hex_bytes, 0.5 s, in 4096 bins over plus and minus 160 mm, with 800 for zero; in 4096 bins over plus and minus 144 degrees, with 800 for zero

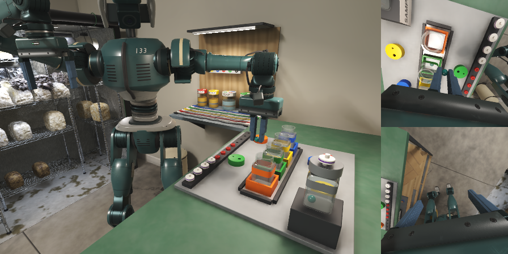R -389 74 595, 0 100 0, -100 0 5, 110. L 192 247 583, -1 100 0, -81 -1 59, 15. Base. Camera 390, -1 34 94, 100 3 0

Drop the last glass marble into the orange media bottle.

800800800800800800000A636258A8800800800E4E800800800
